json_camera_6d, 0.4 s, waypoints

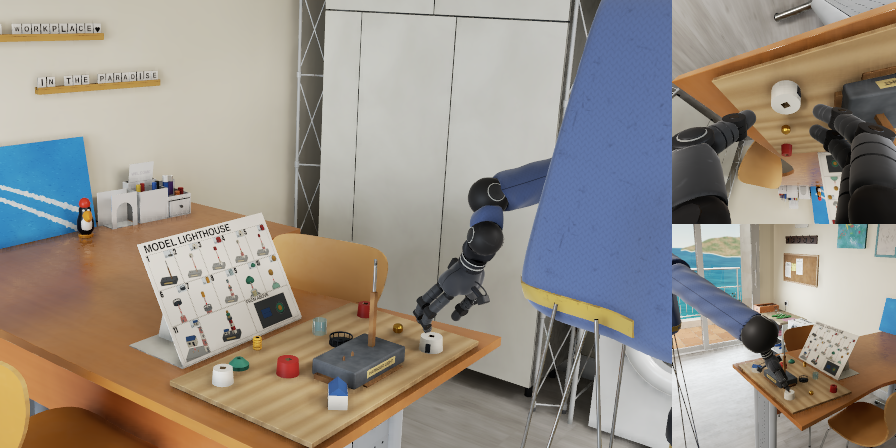R 250 222 1983, -29 73 62, -85 11 -52, 74, tips 0 -49 177, 15 47 178, -15 47 178. Base. Camera 834, 4 -96 -26
{"arm": {"position": [0.250, 0.222, 1.983], "rotation": [0.447, 0.677, -0.585, -0.848, 0.111, -0.518], "gripper": 0.074, "thumb": [0.000, -0.049, 0.177], "index": [0.015, 0.047, 0.178], "middle": [-0.015, 0.047, 0.178]}, "base": [0.000, 0.000, 0.000]}

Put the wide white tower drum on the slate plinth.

{"arm": {"position": [0.238, 0.255, 2.008], "rotation": [0.452, 0.675, -0.583, -0.844, 0.113, -0.524], "gripper": 0.064, "thumb": [0.000, -0.041, 0.176], "index": [0.015, 0.041, 0.178], "middle": [-0.015, 0.041, 0.178]}, "base": [0.000, 0.000, 0.000]}
